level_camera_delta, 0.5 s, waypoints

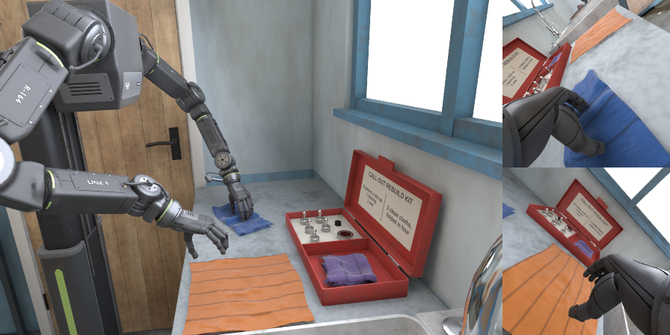R -118 397 684, 21 98 2, 97 -21 10, 53, tips 13 6 105, 18 72 106, 3 73 106, -11 73 103, -23 74 92. L -71 501 1098, 1 100 -1, -53 1 85, 63, tips 12 -2 104, 17 -79 106, 4 -78 105, -11 -73 102, -23 -73 91. Base. Camera 514, -1 28 96, 100 5 0

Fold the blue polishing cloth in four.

R500500500500500500499t500500500i500500500m500500500r500500500l500500499 L497503504500498500499t501501500i500501500m500503500r500501500l500501500 B500500500
